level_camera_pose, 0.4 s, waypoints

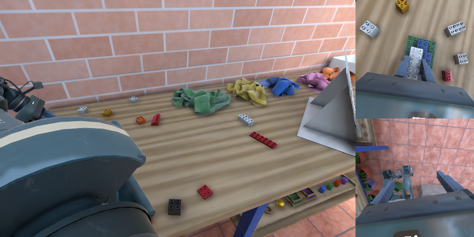R 420 168 -154, 0 100 0, 59 0 -81, 110. L -466 398 545, 53 82 22, 38 0 -92, 30. Base. Head 54 34. Camera 446, 0 57 83, 100 0 0
R605542211500600500559500419110 L384599386553582522538500408030 B500500500 E500500

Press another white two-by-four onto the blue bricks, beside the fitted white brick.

R605542212500600500559500419110 L384600386553582522538500408045
